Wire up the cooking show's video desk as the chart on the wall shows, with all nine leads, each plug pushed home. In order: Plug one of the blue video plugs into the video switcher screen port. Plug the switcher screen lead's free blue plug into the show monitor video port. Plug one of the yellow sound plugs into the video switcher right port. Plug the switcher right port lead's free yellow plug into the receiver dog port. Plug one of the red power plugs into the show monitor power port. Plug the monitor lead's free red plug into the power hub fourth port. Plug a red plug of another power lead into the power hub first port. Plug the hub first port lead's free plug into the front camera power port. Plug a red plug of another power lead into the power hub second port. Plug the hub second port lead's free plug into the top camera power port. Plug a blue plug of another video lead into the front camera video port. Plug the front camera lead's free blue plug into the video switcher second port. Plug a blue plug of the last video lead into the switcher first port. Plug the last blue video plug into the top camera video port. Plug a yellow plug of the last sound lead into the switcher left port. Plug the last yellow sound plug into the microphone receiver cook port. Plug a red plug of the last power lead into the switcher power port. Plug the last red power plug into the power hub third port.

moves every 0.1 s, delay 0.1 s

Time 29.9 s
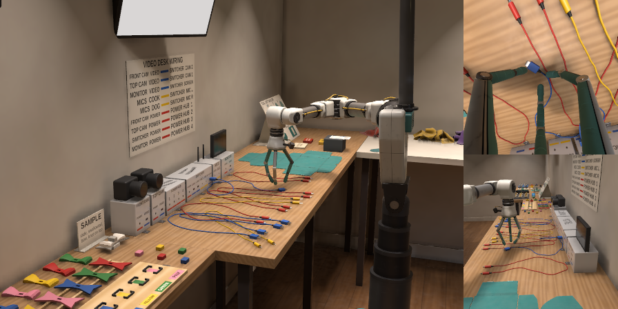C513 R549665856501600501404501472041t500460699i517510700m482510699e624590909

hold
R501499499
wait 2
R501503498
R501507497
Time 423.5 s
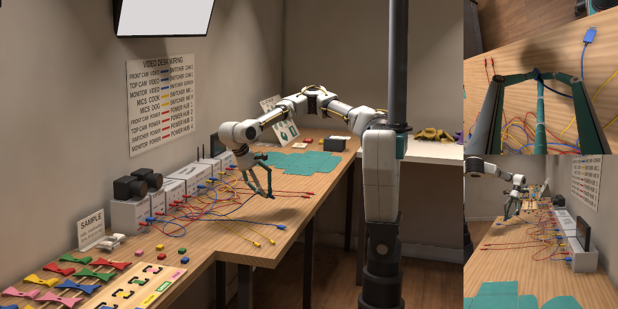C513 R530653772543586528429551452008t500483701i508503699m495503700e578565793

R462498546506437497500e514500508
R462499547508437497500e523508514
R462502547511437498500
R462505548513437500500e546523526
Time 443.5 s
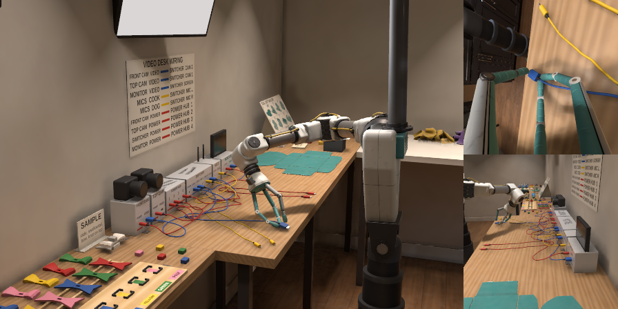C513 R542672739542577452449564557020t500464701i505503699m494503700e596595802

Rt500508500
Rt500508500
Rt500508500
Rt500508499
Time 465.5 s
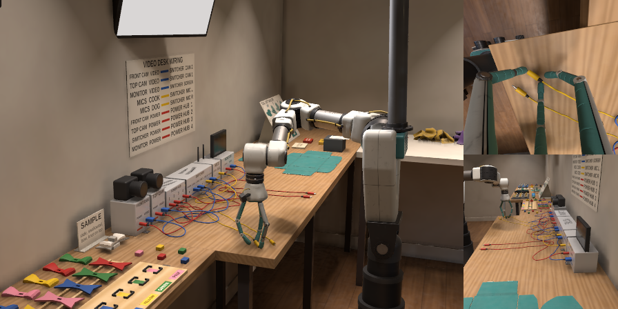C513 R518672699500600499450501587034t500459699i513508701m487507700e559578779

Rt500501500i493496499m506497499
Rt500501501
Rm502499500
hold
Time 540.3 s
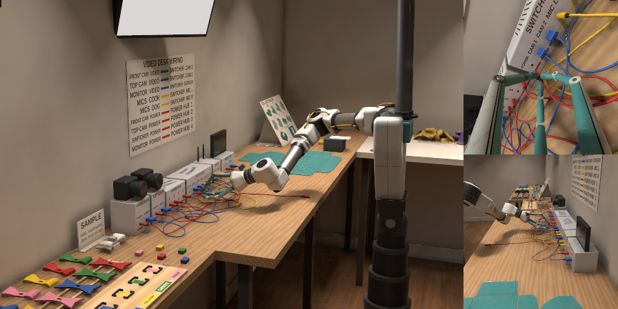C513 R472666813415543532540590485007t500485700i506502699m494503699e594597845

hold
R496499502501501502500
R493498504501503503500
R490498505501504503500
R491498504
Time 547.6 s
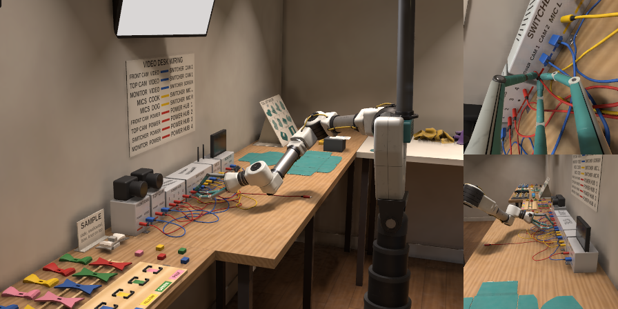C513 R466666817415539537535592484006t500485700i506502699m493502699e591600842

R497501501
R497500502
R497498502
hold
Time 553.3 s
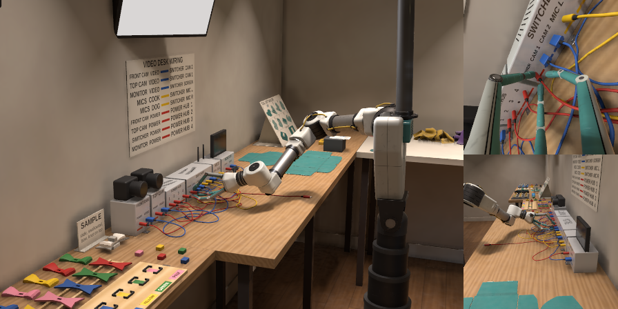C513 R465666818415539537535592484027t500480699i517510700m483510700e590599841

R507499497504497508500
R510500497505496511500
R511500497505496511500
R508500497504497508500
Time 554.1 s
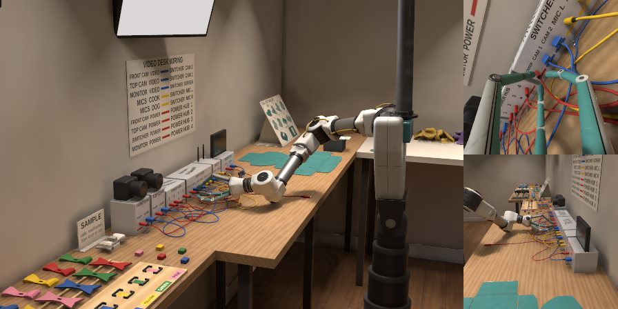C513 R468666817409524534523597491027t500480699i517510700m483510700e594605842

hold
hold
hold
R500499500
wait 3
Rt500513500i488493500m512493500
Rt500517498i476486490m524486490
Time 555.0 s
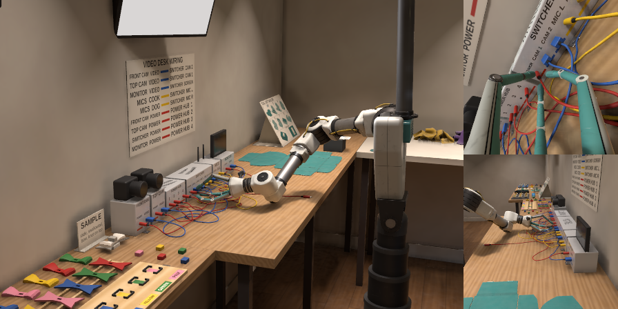C513 R468666817409524534523597491027t500480699i517510700m483510700e594605842

Rt500515498i476486490m524486490
Rt500511498i481490490m520489490
Rt500518495i476489488m524489488
Rt500522493
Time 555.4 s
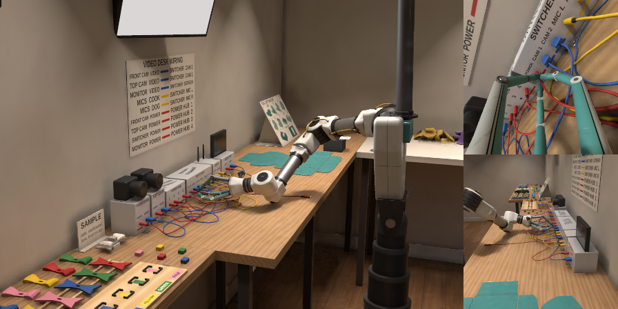C513 R467666817409524534523597491002t500491700i506502697m494502697e594605842

Rt500525490
Rt500527488i477487488m523487488
hold
hold
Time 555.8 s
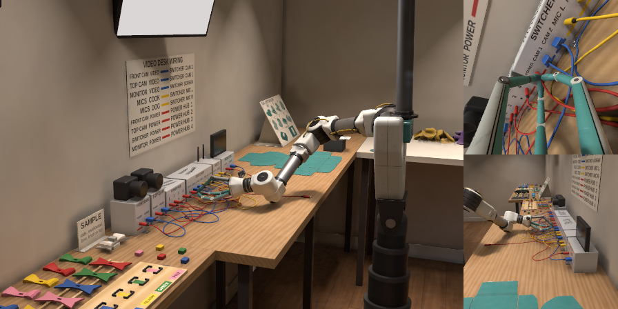C513 R467666817409524534522597492001t500494699i506504697m494505698e594605842

R500499497
R499499496
R498499497
R497499498
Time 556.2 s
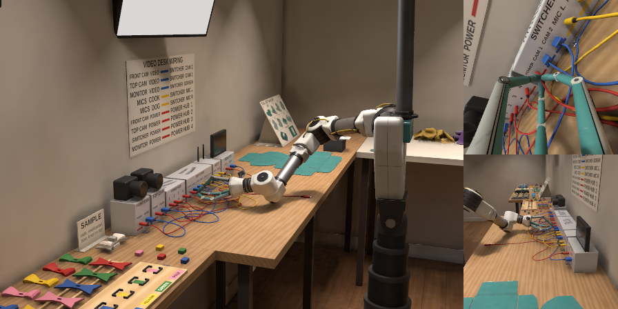C513 R467666817409524534522597492001t500495699i506505697m494506698e594605842

R496499500
R494499501
hold
hold
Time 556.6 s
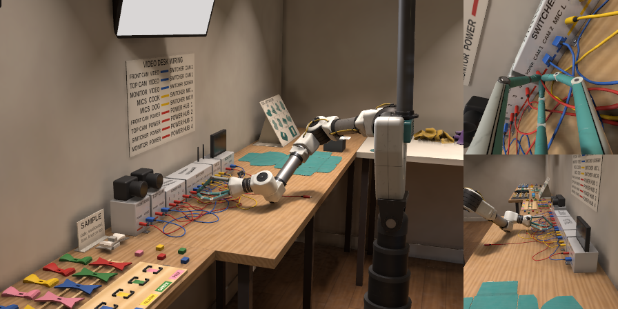C513 R467666817409524534522597492001t500495699i506505697m494506698e594605842

Rt500505498
Rt500508497
Rt500511496
Rt500518494i477488488m523487488
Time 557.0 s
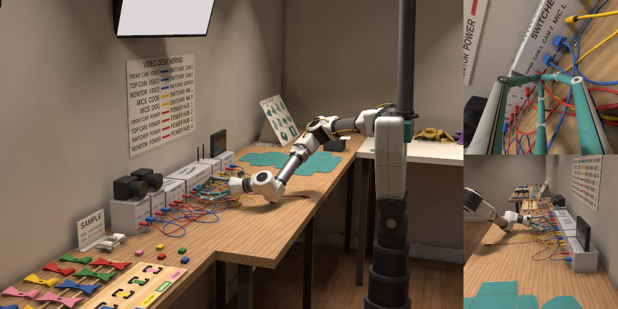C513 R467666816409524534523597491001t500493699i506503697m494504697e594605842

R494498502t500521493
R493498502t500521493
R491497503
R489498504
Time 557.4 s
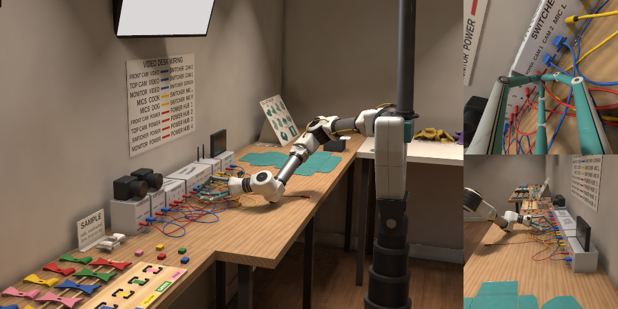C513 R467666817409524534523597491001t500495699i506505697m495506697e593605842

R488498505
R487498506
R488499506
R490499506t500504499
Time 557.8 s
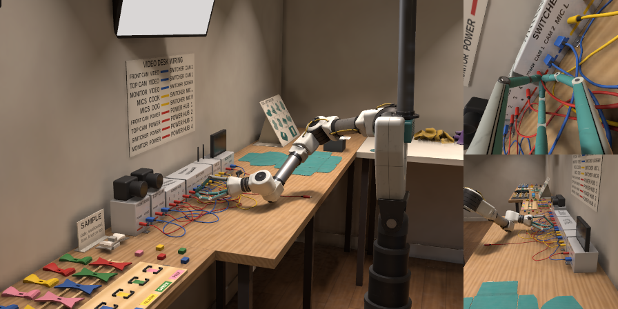C513 R465665817409524534523597492001t500496698i505506697m495507697e593605841

R491499505t500506498
R493499504t500509497
R495499503t500513496
R498499502t500517496
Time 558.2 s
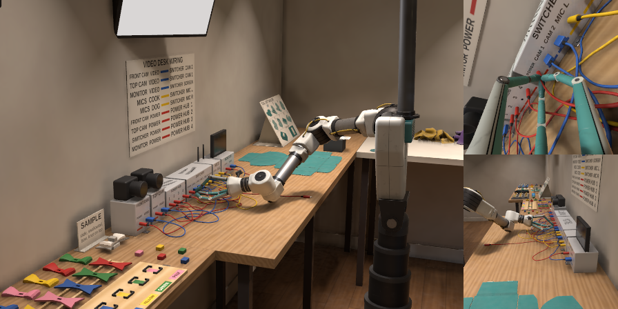C513 R465665817409524534523597491001t500494698i505505696m495506697e593605841

R499499501t500518495
hold
hold
hold
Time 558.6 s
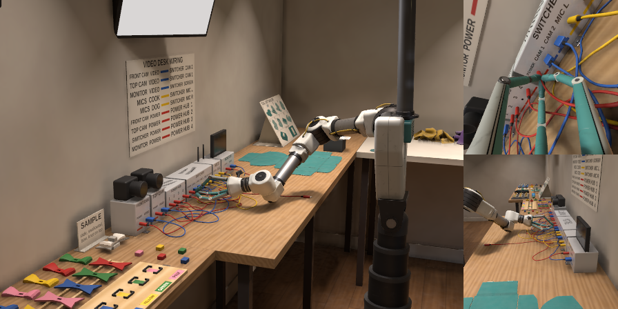C513 R465665817409524534523597491001t500495699i505505697m494506697e593605842

Rt500486500i505503499m494503499
Rt500487499i511506498m488507499
Rt500490498i510506497m489507498
Rt500485500i513507501m488507501
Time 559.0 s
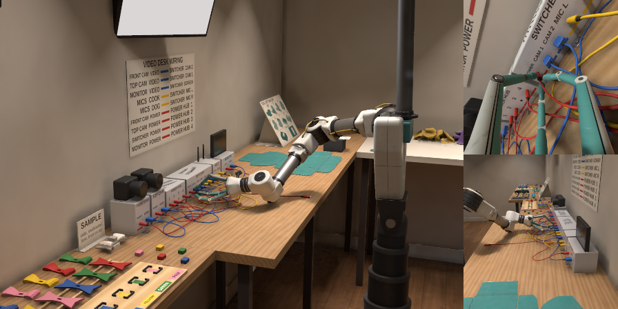C513 R465666818409524534523597491019t500483698i511509695m487511696e593605842

Rt500481501i505502503m497500502
Rt500480501i502500504m500497503
Rt500489501i499498503m503496502
Ri499498502
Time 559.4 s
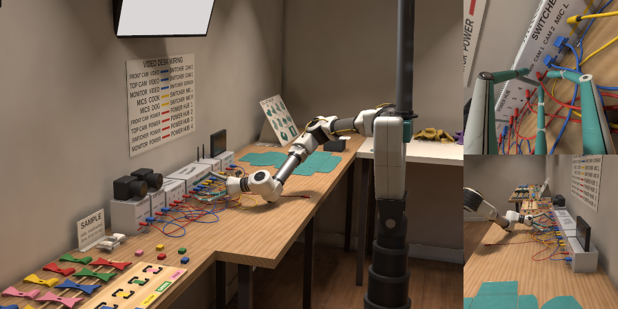C513 R465665817409524534523597491042t500462699i518512698m481512698e593605842

hold
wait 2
R505490497499502497500e500489503
R512480494497505492500e501481506
R521468492492513484500e498470506
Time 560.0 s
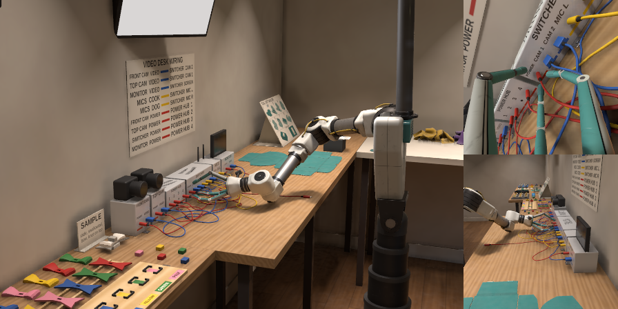C513 R465665817410525535523597491041t500460700i518510699m483510699e593604842

R529461490487521475500
R536462490482529470500
R543467491478536469500
R550475494475542471500
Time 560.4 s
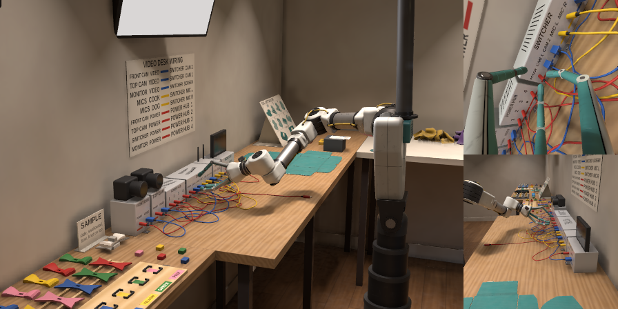C513 R473656817425548546540588473041t500460700i518510699m483510699e591593842

R555481499474547476500
R559486503474551481500e489487491
R562491508474553486500e500486500
R564494512476555491500e511478509
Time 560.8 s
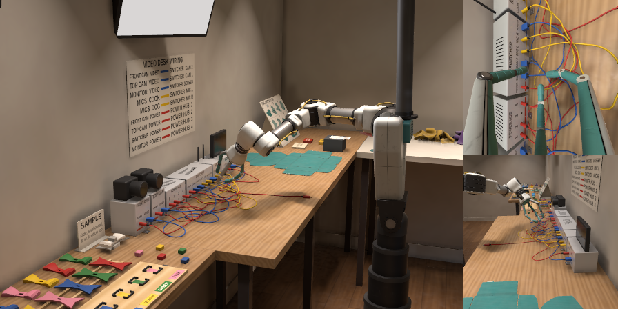C513 R493651817468578554537563431041t500460700i518510699m483510699e585585838

R567497515477556496500e525471519
R568499516479557500500e536477526
R570501517481558503500e549490533
R571504518483558505500e559502536
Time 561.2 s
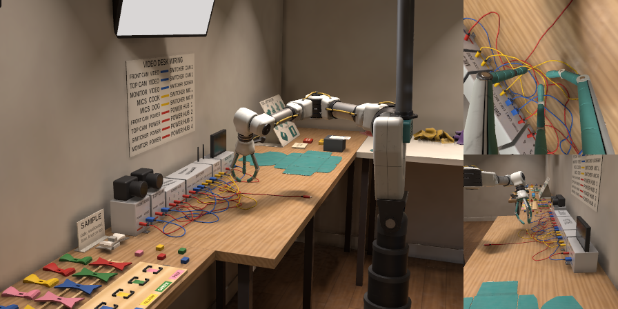C513 R516651821502592539490539409041t500460700i518510699m483510699e591578843

R572506518485558506500e570507537
R572508517488559508500
R572508516491559509500
R571511514493559510500
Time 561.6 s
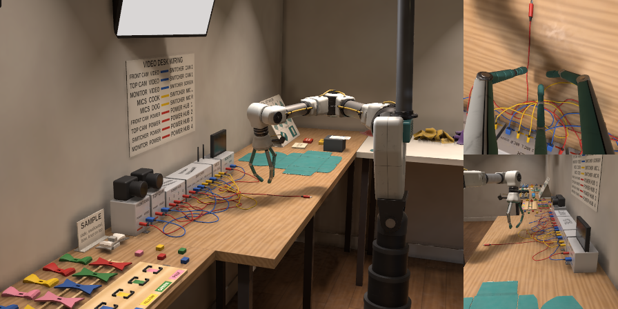C513 R539654826513598516433521429041t500460700i518510699m483510699e612578855

R570513513495559510500
R566517511497557509500
R559521509499553507500
R546523505500542505500
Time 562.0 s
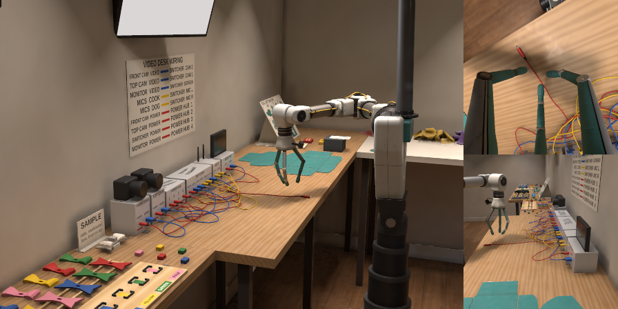C513 R562658830507600502401507485041t500460700i518510699m483510699e642582862

R531524503500529503500
R517519501500516502500
hold
R503504499
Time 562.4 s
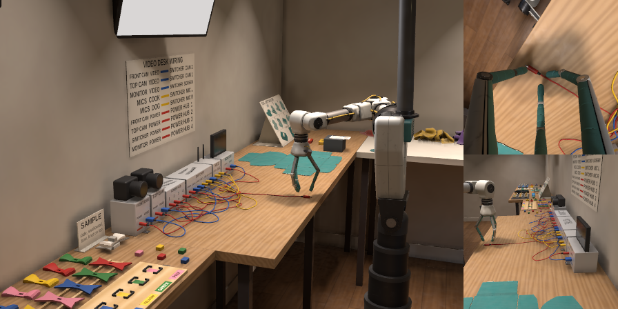C513 R574666832503600500403503523041t500460700i518510699m483510699e658585862

hold
hold
hold
R500503499500501500500
R499507498
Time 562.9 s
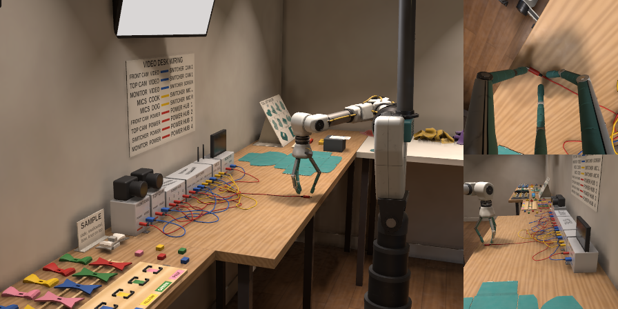C513 R574667832502600499403502525041t500460700i518510699m483510699e659585862

R499510498
R500509498
R501507498
R502504498
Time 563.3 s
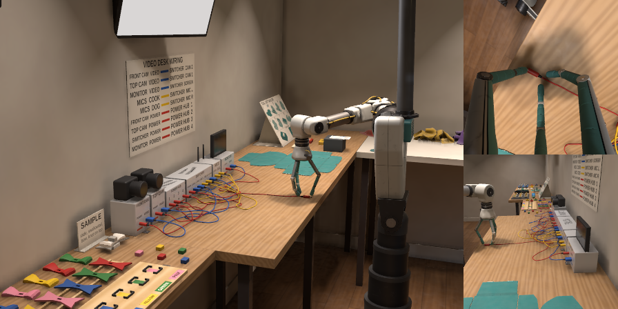C513 R574670832502600499404502526041t500460700i518510699m483510699e658586862

R502503498
R502502499
Rt500501500
hold
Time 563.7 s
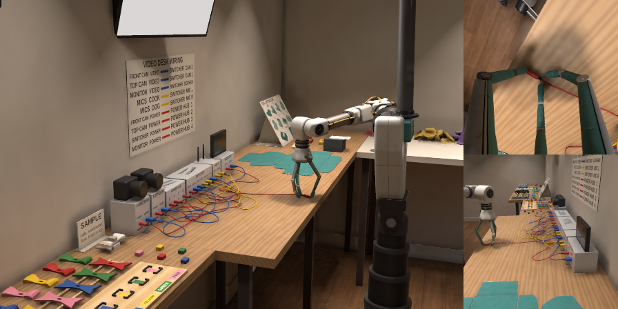C513 R575672831502600499404503526041t500459700i518510699m483510699e658586862

Rt500502500
hold
Rt500502500
R500500499500500500500t500502500
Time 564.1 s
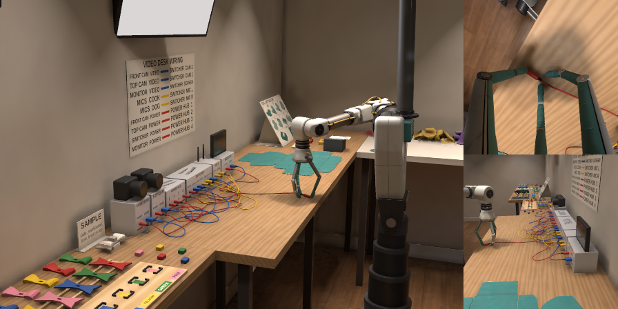C513 R575672831503600499404503526041t500460699i518510699m483510699e659586862

Rt500501500i496498501m504498501
hold
Ri496498501m504497501
Ri495497500m505497500
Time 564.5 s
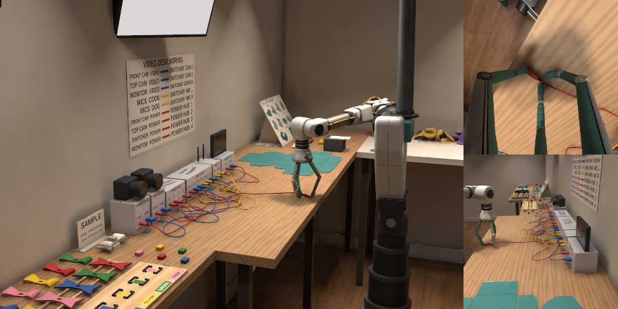C513 R575672831503600499404503526037t500460699i515509700m486509700e658586862

Ri494496500m506496500
Ri494496499m506496499
Ri495497499
Rm502499500
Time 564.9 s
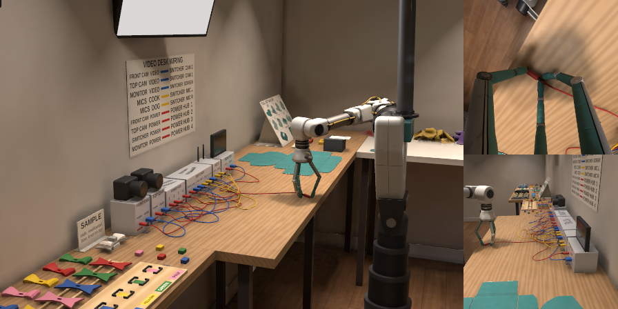C513 R575672831503600499404503526026t500460699i508505700m492504700e658586862

Rt500501501
hold
hold
Rt500503500
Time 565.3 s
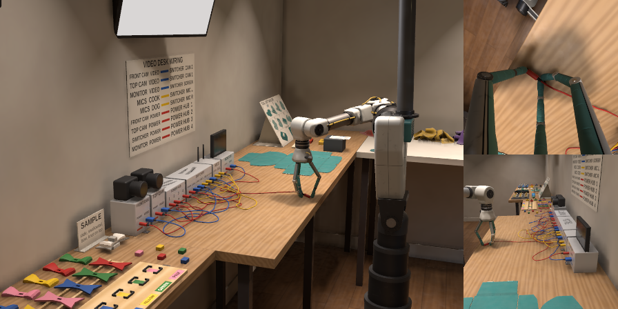C513 R575672831503600499404503526024t500459700i506503699m494503700e658586862

Rt500504499
Rt500503498
hold
Rt500498499
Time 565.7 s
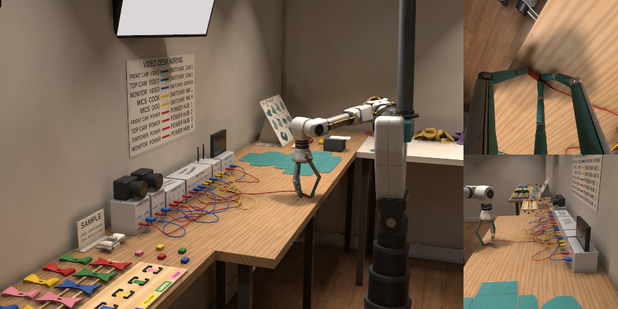C513 R575672832503600499404503526022t500462699i506503699m494503700e658586862

R501498498t500496500
R501498498500500498500t500495501
R499498499497501489500t500499501
R496498501494501479500t500501501
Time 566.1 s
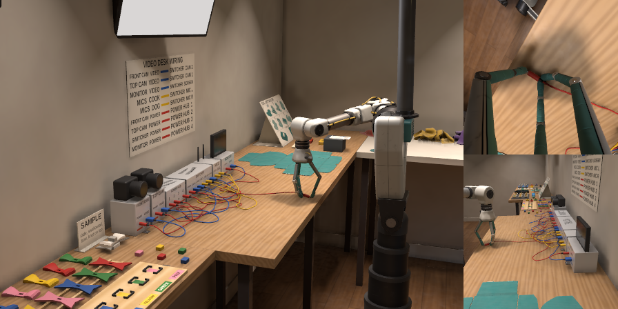C513 R575672831503600499404503526024t500458699i506503699m494503700e658586862

R493499501491502468500t500502500
R493500500489501462500
R495500498489501460500t500501500e415507489
R497501497489500463500e422505485
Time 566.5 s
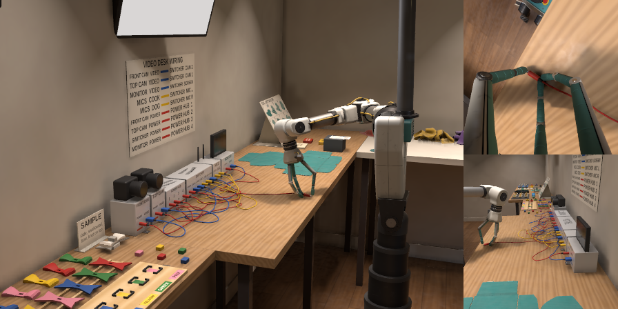C513 R575672832532594491409533526024t500459699i506503699m494504700e640587862

R498499498493500474500
R499498499496500486500
hold
hold
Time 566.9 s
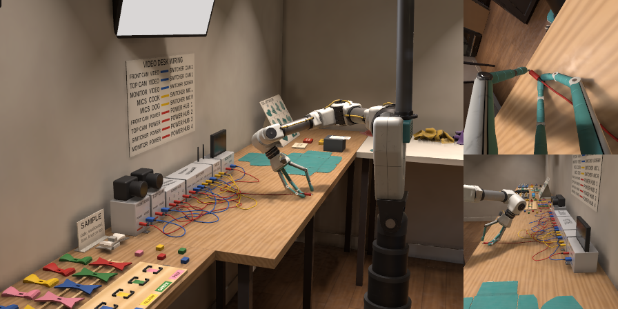C513 R576672831561577482426563522023t500460699i506503699m494504700e620589858

hold
hold
hold
R501499498
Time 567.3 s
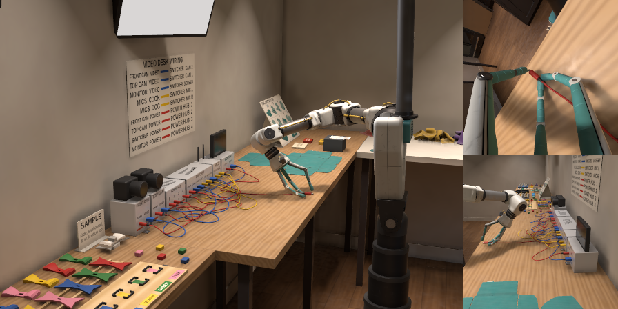C513 R576671831562577482427564521023t500460699i506503699m494504700e619589857

R501500498
hold
hold
hold
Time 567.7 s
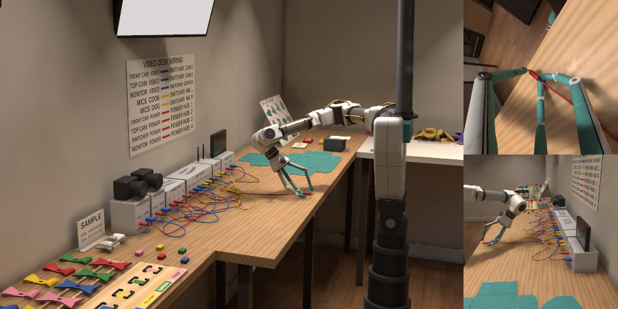C513 R576672831562577482426564522023t500460699i506503699m494504700e619589857

Rt500507500
Rt500505501
Rt500505501
Rt500505501
Rt500506501
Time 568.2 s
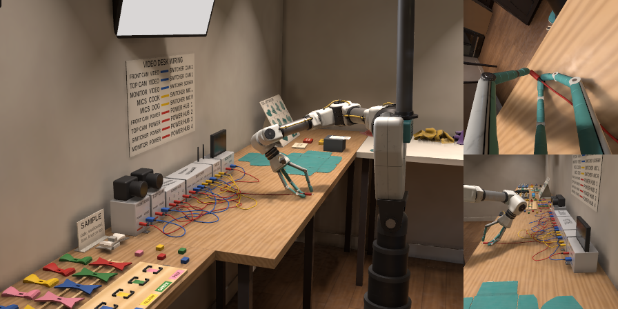C513 R576672831562577482426564522020t500466700i506503699m494504700e619589857

Rt500507500
Rt500508500
Rt500508499
Rt500508499m502499499
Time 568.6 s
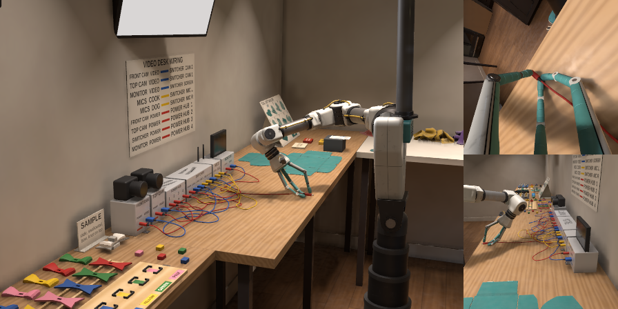C513 R576672831562577482426564522014t500475701i506503699m494504700e619589857

Rt500508499
Rt500507499m503498498
Rt500507499m503496498
Rt500508499i498498500m503495498
